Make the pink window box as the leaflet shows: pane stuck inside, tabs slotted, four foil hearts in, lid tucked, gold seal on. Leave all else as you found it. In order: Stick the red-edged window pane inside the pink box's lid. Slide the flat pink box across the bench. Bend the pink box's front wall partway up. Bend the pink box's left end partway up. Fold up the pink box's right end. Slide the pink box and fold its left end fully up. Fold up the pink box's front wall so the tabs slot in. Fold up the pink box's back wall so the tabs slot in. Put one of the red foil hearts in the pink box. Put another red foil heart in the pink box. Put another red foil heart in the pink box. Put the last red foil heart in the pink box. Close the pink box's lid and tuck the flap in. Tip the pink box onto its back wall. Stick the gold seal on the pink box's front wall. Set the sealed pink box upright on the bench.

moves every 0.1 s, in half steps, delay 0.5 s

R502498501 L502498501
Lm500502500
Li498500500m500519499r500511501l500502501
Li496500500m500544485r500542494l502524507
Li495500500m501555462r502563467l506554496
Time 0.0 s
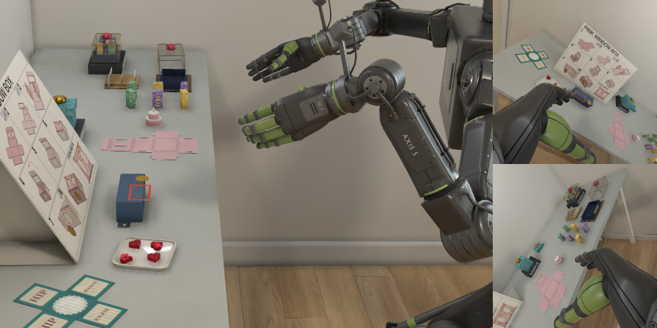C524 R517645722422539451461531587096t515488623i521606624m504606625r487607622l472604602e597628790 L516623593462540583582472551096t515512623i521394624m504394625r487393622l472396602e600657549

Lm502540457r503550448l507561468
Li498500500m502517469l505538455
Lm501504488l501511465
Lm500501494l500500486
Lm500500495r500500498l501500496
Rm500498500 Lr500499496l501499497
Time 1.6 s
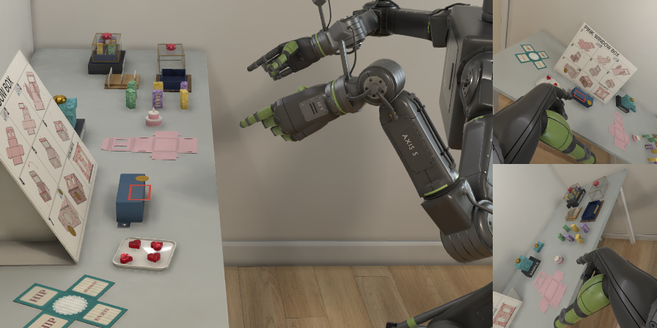C524 R517645722422539451461531587073t515488623i516605624m505548591r489543590l477549597e597628790 L516623593462540583582472551072t515512623i515394624m506456574r490460566l479461560e600657549

R504504495495498496500r500500499l500501499
R504508493494496495500
R505512488491494492500
R508516485489494488500
R507518483486492485500
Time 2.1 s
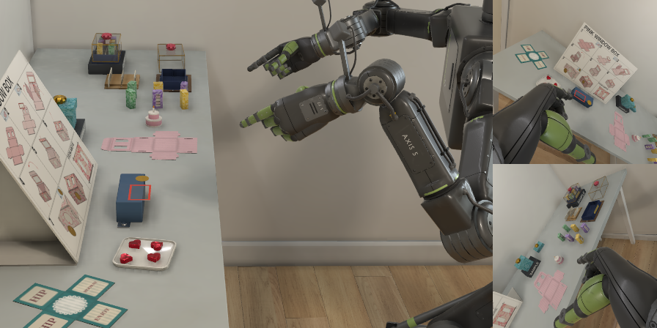C524 R517645722422539451461531587072t515488623i515605624m506544575r490540567l479538561e597628790 L516623593462540583582472551072t515512623i515394624m506456574r490460566l479461560e600657549

R510520477483492483500e500494503
R513520474479492481500
R515520471476490479500
R519520466473490476500
R522514463470490476500e502498501
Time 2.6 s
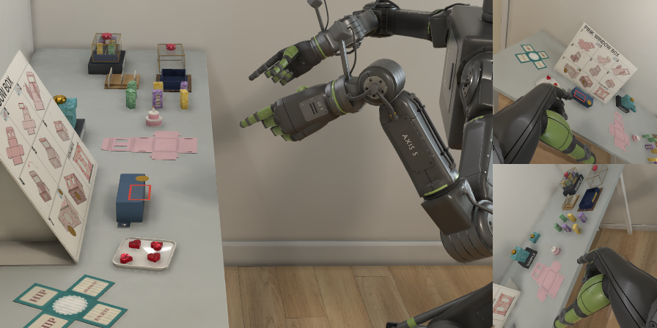C524 R518648719426541446461539583072t515488623i515606624m506544575r490540566l479539560e597629790 L516623593462540583582472551072t515512623i515394624m506456574r490460566l479461560e600657549

R524510460466490475500e505494504
R524504457462490474500e505496504
R527498454457492473500e505498504
R527488454454492470500e505498504
R524478455451494470500e503502500
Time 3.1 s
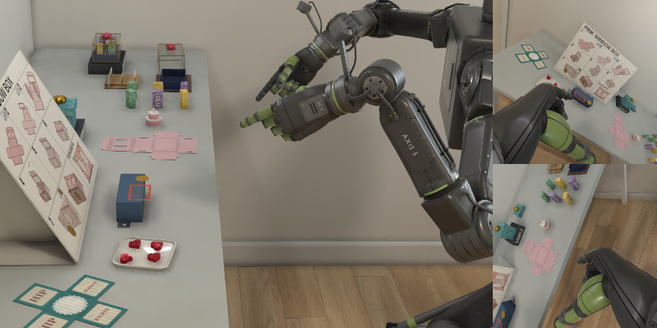C524 R523655709441540430465565567072t515488623i515606624m506544575r490540566l479539560e597629790 L516623593462540583582472551072t515512623i515394624m506456574r490460566l479461560e600657549

R523466456449498471500e501502498
R519456458444500470500e505498504
R513446464443502468500e505500504
R505436470440506468500e505500504
R497430479437510466500e503504500
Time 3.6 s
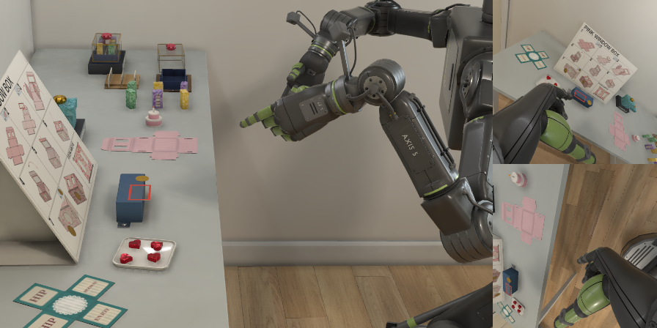C524 R529654698454525415480590538072t515488623i515606624m506544575r490540566l479539560e598628790 L516623593462540583582472551072t515512623i515394624m506456574r490460566l479461560e600658549

R487424491437512466500e503504500
R477420501436516467500e503504500
R468418512434518466500e505498504
R459422525434522463500e505498504
R450428539435526462500e503506500
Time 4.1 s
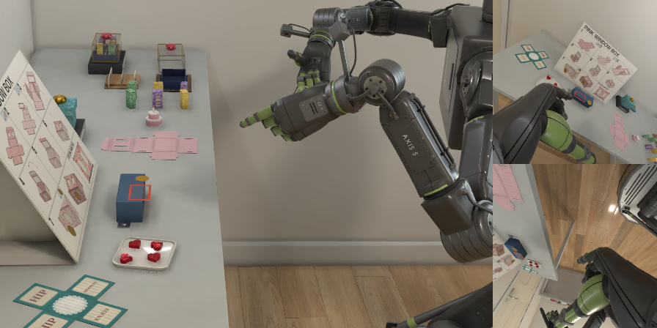C524 R533640687454492412509599486072t515488623i515606624m506544575r490540566l479539560e598628790 L516623593462540583582472551072t515512623i515394624m506456574r490460566l479461560e600658549

R445436550438526459500e504506501
R441448560438528459500e503504500
R439460569441530458500e503506500
R440476575443532455500e504504501
R440490577445532454500e503498503
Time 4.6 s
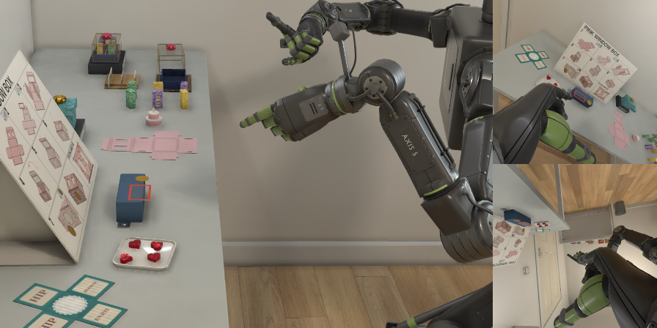C524 R522616690429462440530560426072t515488623i515606624m506544575r490540566l479539560e599628791 L516623593462540583582472551072t515512623i515394624m506456574r490460566l479461560e600658549

R444504579447530454500e503500503
R452518575452528452500e506506502
R459528573453528451500
R469540566456526450500
R477546560459524450500e502500501
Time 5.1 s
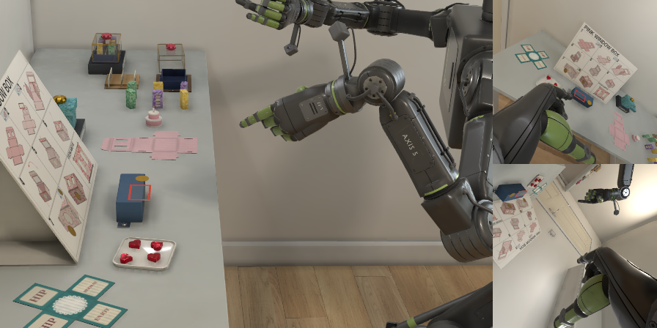C524 R504606710404476484517499401072t515488623i515606624m506544575r490540566l479539560e600629791 L516623593462540583582472551072t515512623i515394624m506456574r490460566l479461560e600657549

R486550552461522450500e502502501
R496554541463520451500e500502500
R502552534464516453500e500500500
R509552526467514455500e500500500
R515550519472512456500e504504501
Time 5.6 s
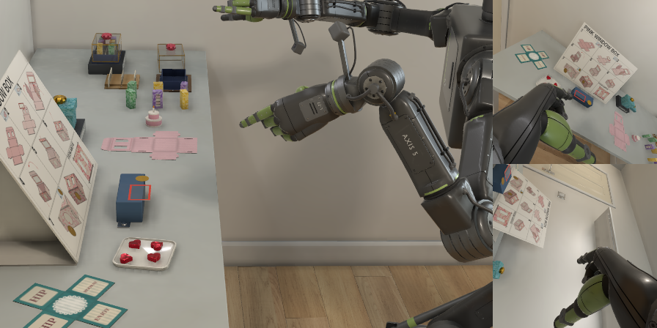C524 R492615729402517510484460410072t515488623i515606624m506544575r490540566l479539560e601628792 L516623593462540583582472551072t515512623i515394624m506456574r490460566l479461560e600657549

R521544513473508458500e504504501
R523538507473506461500
R526536501476506463500
R525528498480504469500
R527522497483502471500
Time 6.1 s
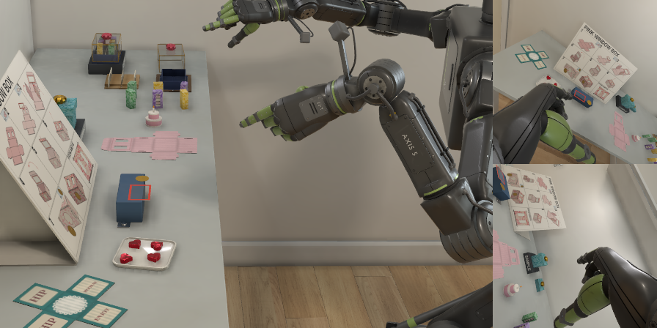C524 R492633740426566512445449434072t515488623i515606624m506544575r490540566l479539560e602629792 L516623593462540583582472551072t515512623i515394624m506456574r490460566l479461560e600658549

R525518496483500474500
R524514494486500477500
R521512494487500481500
R518508495489498485500
R515506498492498488500
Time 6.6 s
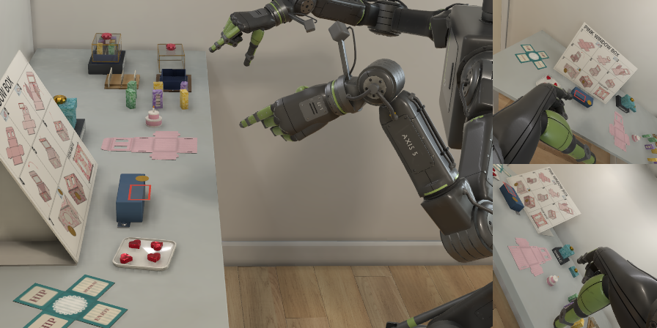C524 R499644740453588498425459448072t515488623i515606624m506544575r490540566l479539560e602629792 L516623593462540583582472551072t515512623i515394624m506456574r490460566l479461560e600657549

R511502499497500492500
R507500498498500496500
hold
hold
hold
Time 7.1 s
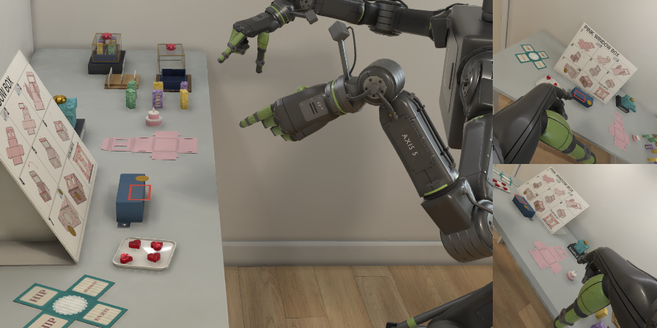C524 R505648738469594487419467452072t515488623i515606624m506544575r490540566l479539560e602629793 L516623593462540583582472551072t515512623i515394624m506456574r490460566l479461560e600657549

hold
hold
R504496501
hold
hold
R502496501
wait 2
B506496507
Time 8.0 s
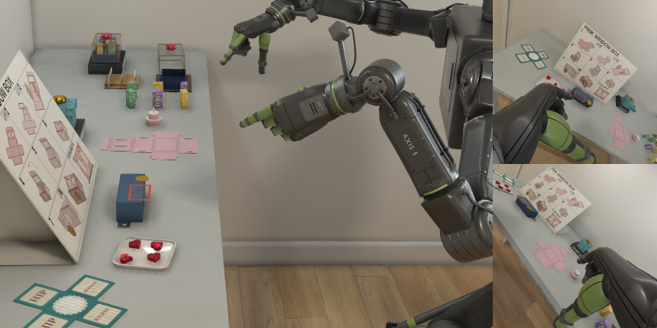C524 R506649738473595485418469452072t515488623i515606624m506544575r490540566l479539560e603628793 L516623593462540583582472551072t515512623i515394624m506456574r490460566l479461560e600657549

B518488519
B531479532
R491508511 B540473541
B545470546
B544471546
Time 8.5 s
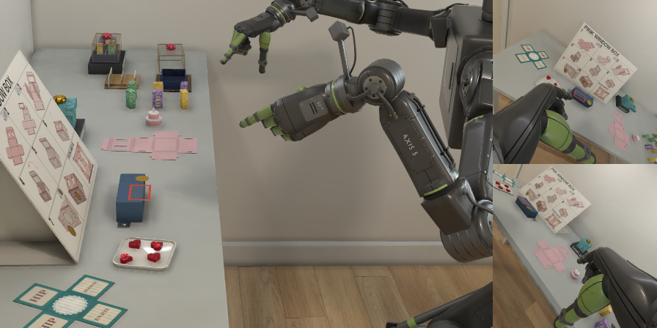C524 R506648738473595485418469452072t515488623i515606624m506544575r490540566l479539560e603628793 L516623593462540583582472551072t515512623i515394624m506456574r490460566l479461560e600657549

R504496495500500500500 B538475540
B528481530
B515490517
hold
hold
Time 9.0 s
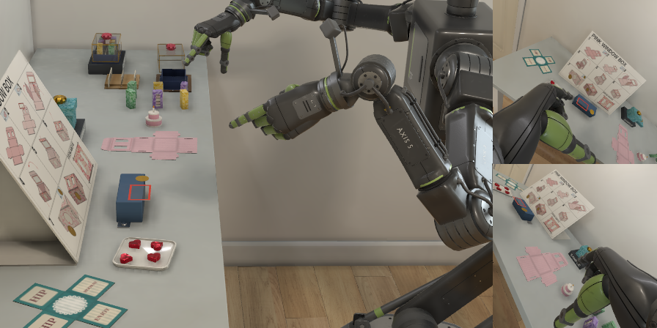C524 R480649735476595481425469441072t515488623i515606624m506544575r490540566l479539560e572629801 L510623592451541577574472562072t515512623i515394624m506456574r490460566l479461560e599657558

hold
hold
hold
hold
R502498501
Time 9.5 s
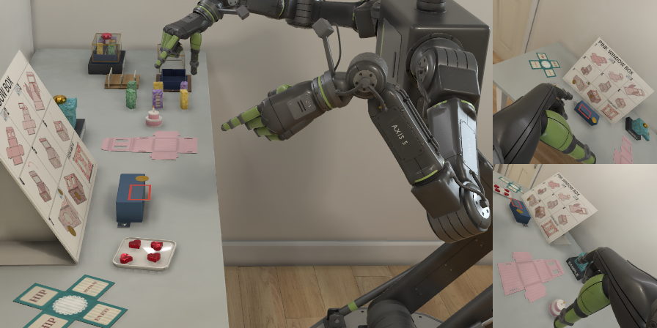C524 R467649730477595479430469436072t515488623i515606624m506544575r490540566l479539560e549628804 L507623590445540573569472567072t515512623i515394624m506456574r490460566l479461560e598658566

hold
hold
hold
hold
hold
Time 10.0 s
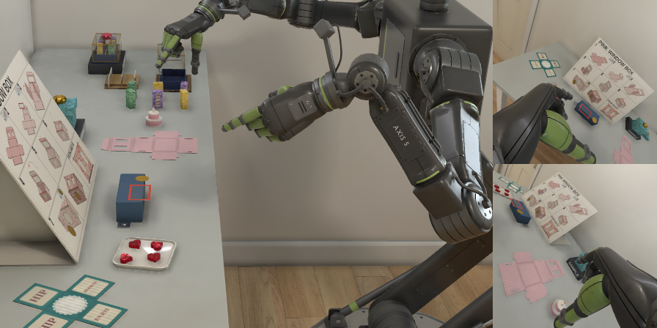C524 R467649730477595479430469436072t515488623i515606624m506544575r490540566l479539560e549628804 L507623590445540573569472567072t515512623i515394624m506456574r490460566l479461560e598657565

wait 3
R502502501t500510502i500490502 L492504503489506506500t500490502i500510502
R500506500t500512501i500489501 L481510507475514513500t500488501i500511501
R499508502t500513501i500486501 L478514507471518515500t500487501i500514501
R500508503t500511500i500489500 L479514508471516515500t500489500i500511500
R502508501t500511500i500488500 L479514508471516515500t500489500i500512500
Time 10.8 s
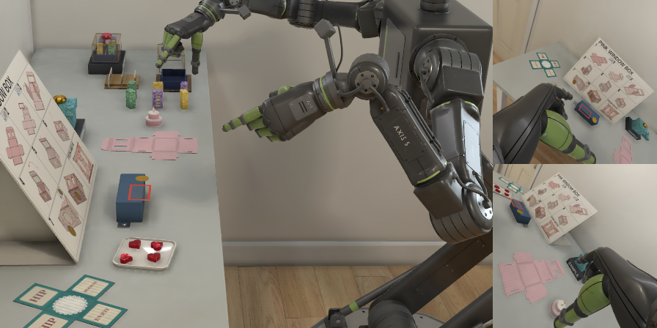C524 R467649730477595479430469436072t515488623i515606624m506544575r490540566l479539560e549628804 L507623590445540573569472567072t515512623i515394624m506456574r490460566l479461560e598657565

R502506501t500507500i499500500 L479514508473516516500t500489500i500511500
R500506500t500509500i500492500m500500499r500500499l500500499 L479514508473516516500t500490500i500512500
R499506502t500502500i500496500 L479514508471516515500t500490500i500512500
R500508503t500503500i500496500 L478514507472516513500t500491500i500512500
R502508501t500508499i500492499 L479514508474516514500t500491500i500505500
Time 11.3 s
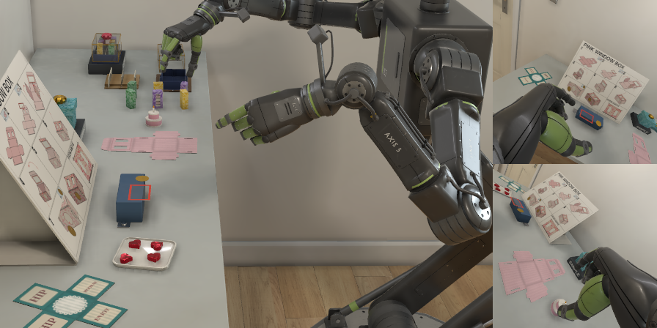C524 R466651730477595479430469436046t515504625i515587626m506544575r490540566l479539560e549629804 L502627591449551570579495561046t515496625i515413626m506456574r490460566l479461560e598658566

R502506501t501520497i502481497m500500497r500500497l500501498 L479512508473516516500i500503500
R502506501t500499500i500501500m500500501r500500501l500500501 L479512508471516515500t501492498i501510497m500500499r500500499l500500499
R500506503l500500501 L479514508471516515500t500496500i500503500m500500501l501500500
R499506502m500500502 L479514508473516516500t500491498i500508498m500500499l500500499
R500506500 L481514510473516516500t501481494i502517494m500500497r500500497l500499498
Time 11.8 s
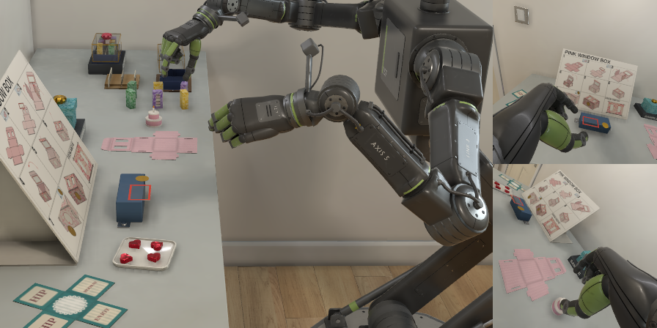C524 R466653730477595479430469436035t515512625i515580626m506544574r490540566l479539559e549630804 L496632593452561563586518548024t515481625i516429626m506456574r490460566l479461560e596659566

R500508500 L481514510471516515500t500497499i500503499m500500501r499500500l500499500
R500508503i500501500 L479514508471518515500t499507502i498491503m500500502r500500501l500500501
R500506503 L481514507472518513500i498487504
R500506503 L481516507473516516500
R500506500 L479516508473516516500
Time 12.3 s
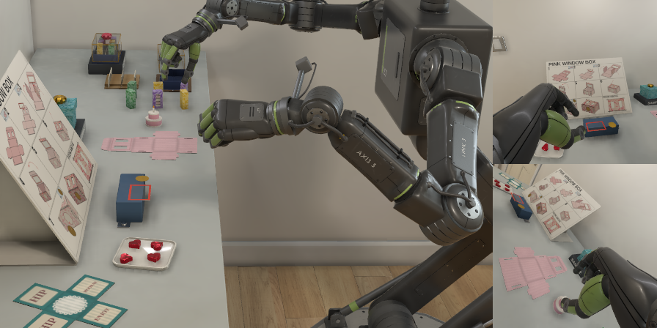C524 R465656730477595479430469436033t515514625i515579625m506544574r490540566l478539560e549631804 L489637595452571552588542524006t516469623i516439624m506456573r490460565l479461559e594659567

R500506500 L478518510471516515500
R499508502 L477520511471516515500
R500508503500502500500 L477524511471516515500
R502506501 L479526511474516514500
R502506501 L481530510482510511500
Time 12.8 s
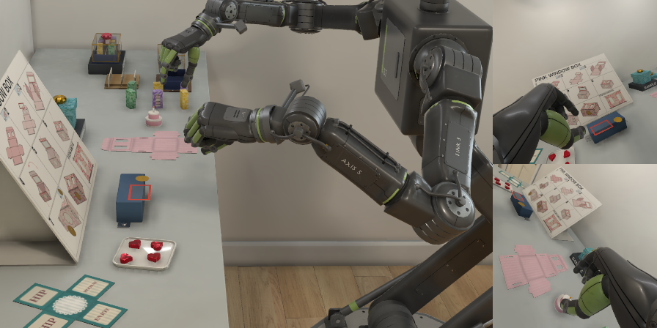C524 R465658730477595479430469436034t515513625i515580625m506544574r490540566l478539560e549632804 L483642596450577539583556496011t515472624i515435625m506456574r490460566l478461559e591659567

R500506500 L484534510490506505500
R500506500 L481542510
R500506500 L478552513
R500508503 L477558514
R500506503 L478552513
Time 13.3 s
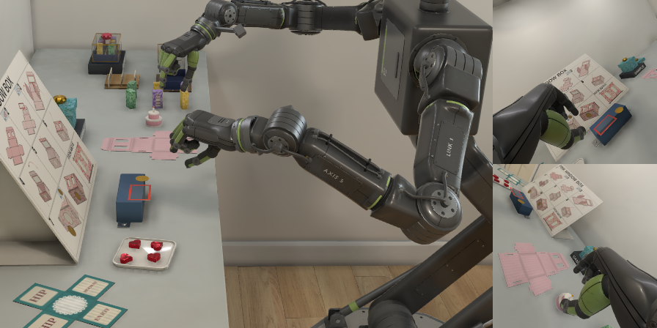C524 R464661730477595480429469437034t515513625i515580625m506544574r490540566l478539560e549633803 L476649598445579527573562469012t515472624i515435625m506456574r490460566l478461559e586660569

R502502501 L488530508
L497508503
hold
L503498500
hold
